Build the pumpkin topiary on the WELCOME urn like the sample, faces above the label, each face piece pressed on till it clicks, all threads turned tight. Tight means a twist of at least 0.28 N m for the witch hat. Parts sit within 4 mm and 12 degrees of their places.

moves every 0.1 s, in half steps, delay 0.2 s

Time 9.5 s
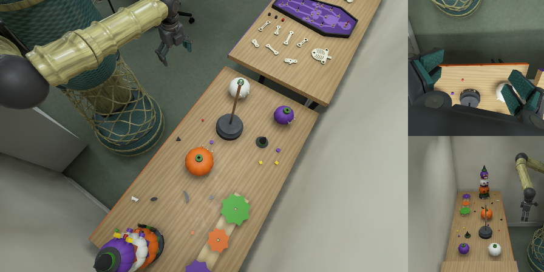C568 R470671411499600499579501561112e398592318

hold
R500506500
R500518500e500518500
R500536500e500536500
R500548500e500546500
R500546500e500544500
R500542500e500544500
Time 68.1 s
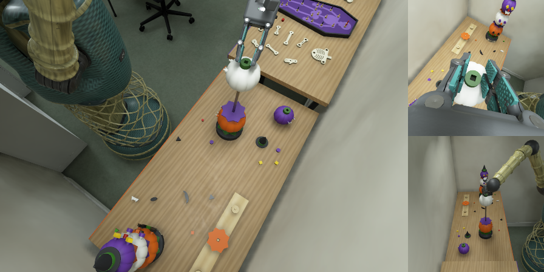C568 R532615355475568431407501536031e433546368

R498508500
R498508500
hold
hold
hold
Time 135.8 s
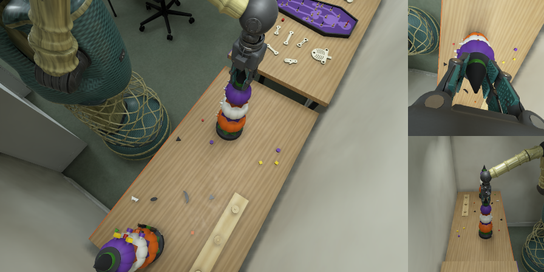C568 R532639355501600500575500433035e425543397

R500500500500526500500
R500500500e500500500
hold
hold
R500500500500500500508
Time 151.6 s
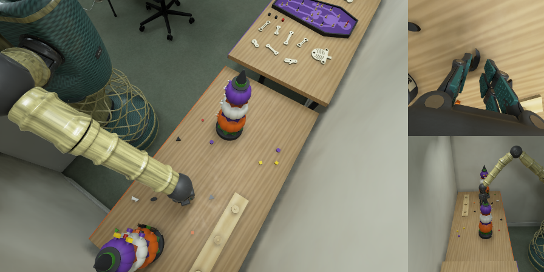C568 R479723271500600499596500529027e405577306

hold
hold
R499498504
hold
R500498502
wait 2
R500510500
R500524500
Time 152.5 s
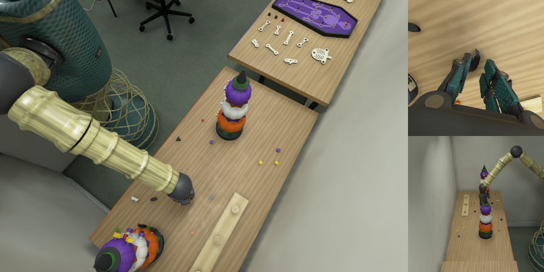C568 R479723272500600499596500529027e405576306

R498538500e512524486
R500542500
R498532500
R500518502
hold
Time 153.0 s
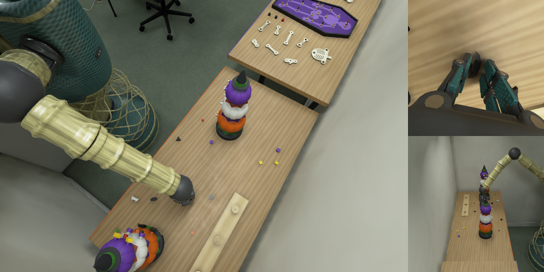C568 R479731271500600499596500529027e408581304

hold
R498498500500500500481
hold
hold
hold
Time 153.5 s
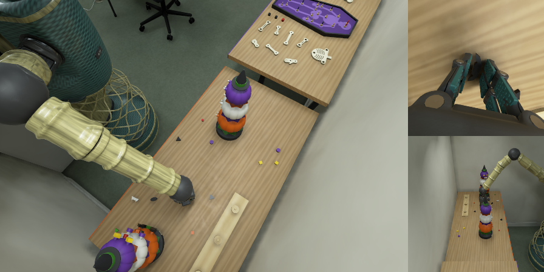C568 R479733271500600499596500529022e409582304

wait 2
R500486500
R501470502499498498500
R502446507496486493500
R503430513491470486500
R504442519484458480500
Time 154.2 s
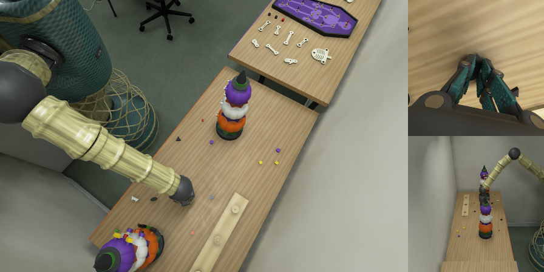C568 R479730271501600499596500529014e407580304

R504466526481452477500
R508486529478450478500
R508492529478450478500
R505498530476452480500
R505500532474454481500
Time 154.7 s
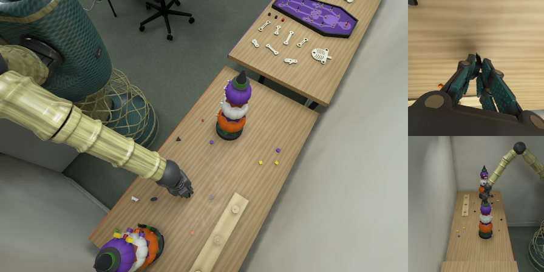C568 R481718277520597489577491563014e398568309

R506502534471456483500
R508504537471458483500
R505504540471460485500
R506504543470462487500e590510639
R508504545466464486500e585524634
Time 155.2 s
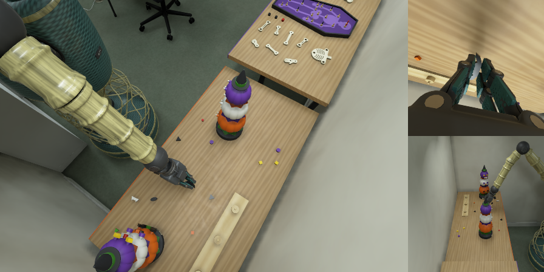C568 R482718285544588480542500591014e408562328

R507504547464466485500e583536635
R506504551460468486500e576544629
R507504557460470486500e570552628
R505502555462474487500e565562631
R508502553464478487500e550558611
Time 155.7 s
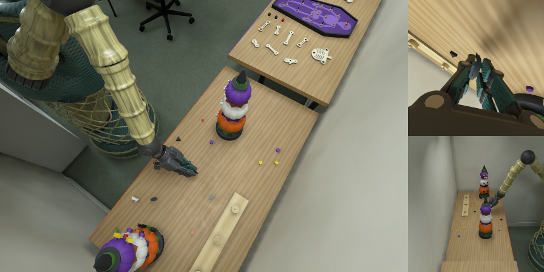C568 R484719298562573472511528595014e431569364

R509502556464480487500e534546582
R507500557462482489500e524538561
R508500562460482488500e520534554
R509500566460484488500e516536551
R510500570457486490500e516536553
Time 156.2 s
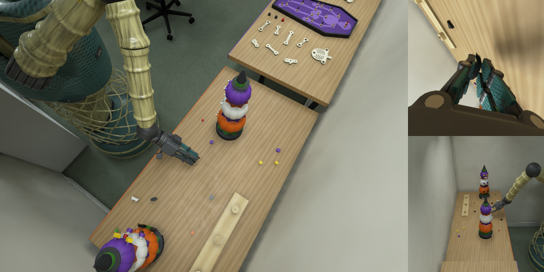C568 R486720313576554464496559580014e442582391

R511498575457488490500e513534550
R513496581457490490500e510526535
R514498586457490490500e508520518
R515496590459492492500e507516506
R518496595461494493500e507514496
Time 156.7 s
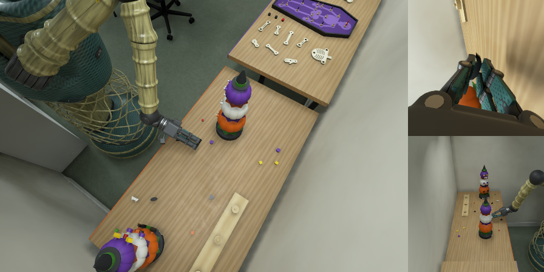C568 R489719333585530457494587550014e446590404

R525494601463496493500e509512490
R531494602465496494500e511514482
R545494597468496494500e514514466
R556494583474496496500e517514448
R564494542482498496500e518514424
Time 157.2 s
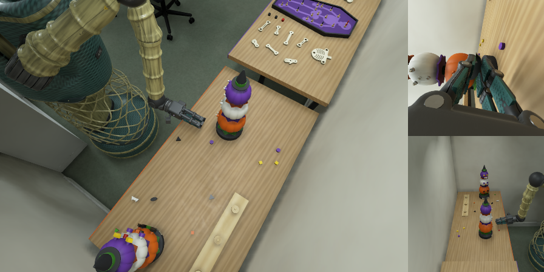C568 R494718356588510453498598518014e448594404

R561496504490498498500e514512433
R546500486e507508463
R529498491e502502484
R514498495
hold
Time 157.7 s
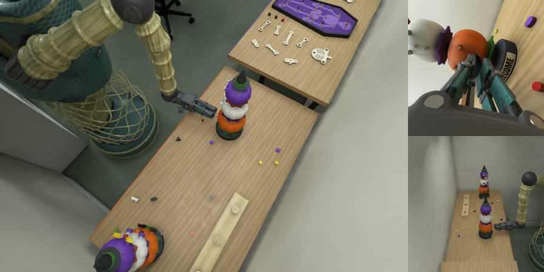C568 R509717368588499453501600499014e451597391

hold
hold
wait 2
R500502498498498500500
R505502497
R509500496
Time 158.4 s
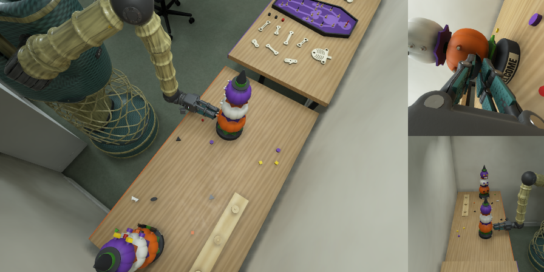C568 R510716367588499453501600500014e451597390

R509500496
R507500496
R507500496
R509500496
hold
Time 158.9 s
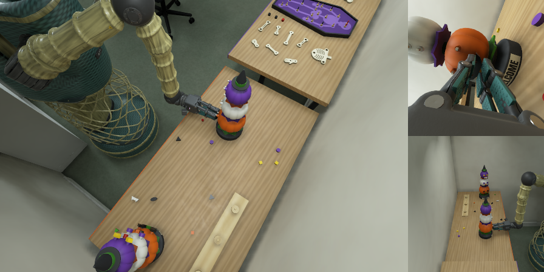C568 R512717366589499454501600499014e452597390

R500500500
hold
hold
hold
hold
